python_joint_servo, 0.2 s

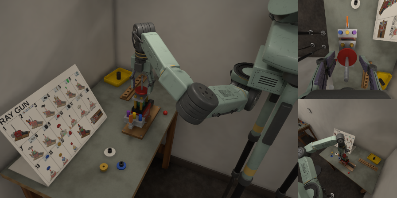R joints -76 108 71 112 66 101 44, 626 115 989, -1 0 -100, 100 8 -1, 68. Torso joints 615. Base. Camera 244 870 1571, 33 -72 -61, -89 -45 6
arm.servo_j([-1.323, 1.882, 1.231, 1.948, 1.149, 1.762, 0.771])
arm.gripper.move(0.068)
torso.move(0.615)
base.move(0.000, 0.000, 0.000)

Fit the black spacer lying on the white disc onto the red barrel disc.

arm.servo_j([-1.314, 1.922, 1.183, 1.892, 1.102, 1.809, 0.786])
